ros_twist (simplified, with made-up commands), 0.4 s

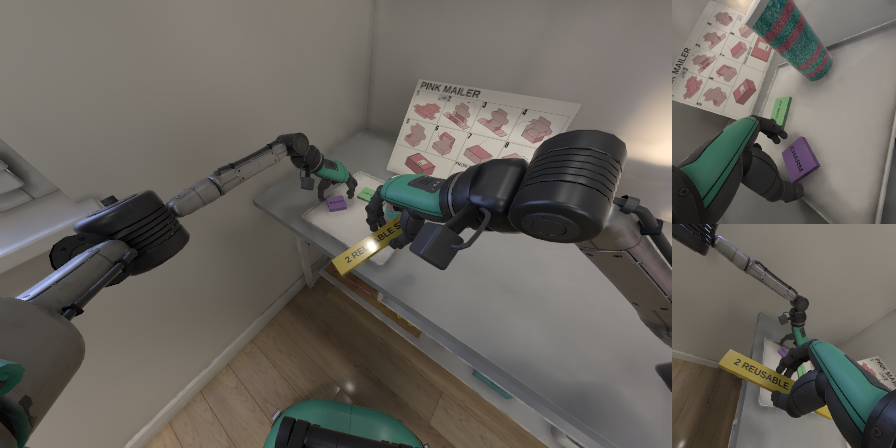R 402 -17 986, 13 13 -98, 73 66 18, 25, tips 15 27 124, 24 66 125, 6 67 125, -10 43 56, -22 42 51. L 677 120 820, 19 8 -98, -38 93 0, 72, tips 15 -3 125, 24 -90 126, 6 -90 125, -10 -40 66, -22 -40 59. Base. Head 10 38. Camera 154 15 1264, 67 14 -73, 17 -98 -3

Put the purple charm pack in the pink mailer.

right_twist: {linear: {x: 0.000, y: 0.000, z: 0.000}, angular: {x: 0.00, y: 0.00, z: 0.00}}
right_gripper: {position: 0.010}
right_thumb: {thumb_x: 0.000, thumb_y: 0.000, thumb_z: 0.000}
right_index: {index_x: 0.000, index_y: 0.000, index_z: 0.000}
right_middle: {middle_x: 0.000, middle_y: 0.000, middle_z: 0.000}
right_ring: {ring_x: 0.000, ring_y: 0.000, ring_z: 0.000}
right_little: {little_x: 0.000, little_y: 0.000, little_z: 0.000}
left_twist: {linear: {x: -0.002, y: 0.000, z: -0.039}, angular: {x: 0.00, y: 0.00, z: 0.00}}
left_gripper: {position: 0.072}
left_thumb: {thumb_x: 0.000, thumb_y: 0.000, thumb_z: 0.000}
left_index: {index_x: 0.000, index_y: 0.000, index_z: 0.000}
left_middle: {middle_x: 0.000, middle_y: 0.000, middle_z: 0.000}
left_ring: {ring_x: 0.000, ring_y: 0.000, ring_z: 0.000}
left_little: {little_x: 0.000, little_y: 0.000, little_z: 0.000}
cmd_vel: {linear: {x: 0.000, y: 0.000}, angular: {z: 0.000}}
head: {pan: 0.00, tilt: 0.00}
